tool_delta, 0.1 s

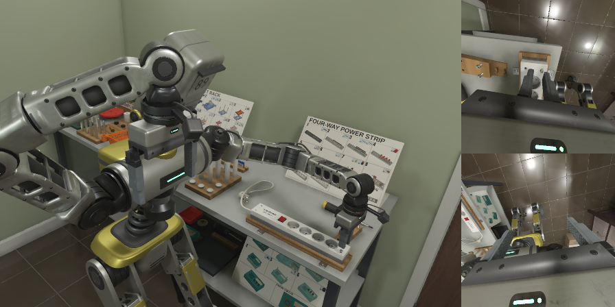R -97 322 515, 0 100 0, -61 0 -79, 110. L 394 702 820, 0 100 0, -71 0 -70, 19. Base. Camera 793, 2 45 89, 100 -5 0

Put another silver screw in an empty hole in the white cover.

R500500500 L492462486500500500500 B500500500
